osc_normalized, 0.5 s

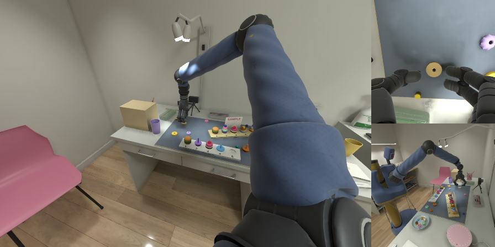R 824 -575 43, 0 0 -100, -57 82 0, 46, tips 0 -35 159, 15 34 160, -15 33 160. Base. Head -37 31. Camera 128 -61 534, 68 -52 -52, -60 -80 0

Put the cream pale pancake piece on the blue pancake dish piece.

[0.006, 0.004, -0.106, 0.000, 0.000, 0.000, 0.39, 0.000, 0.000, 0.000, 0.000, 0.000, 0.000, 0.000, 0.000, 0.000, 0.000, 0.000, 0.000, 0.000, 0.000]
